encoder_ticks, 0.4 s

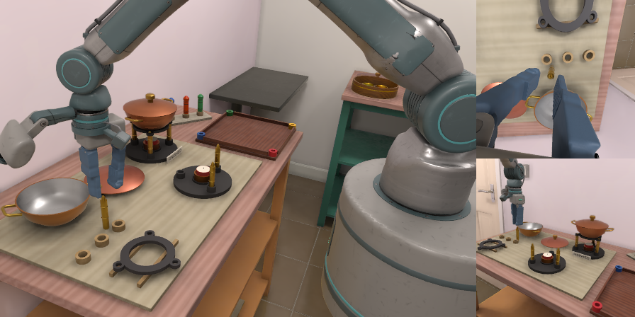R joints -28 49 86 0 45 38, 586 301 114, 0 0 -100, 18 98 0, 29. Torso joints 252. Camera 11 726 550, 45 -77 -46, -84 -54 8
1725,2601,3021,2050,2565,2485,29,252

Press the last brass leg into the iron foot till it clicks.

1727,2636,3023,2050,2528,2487,29,252
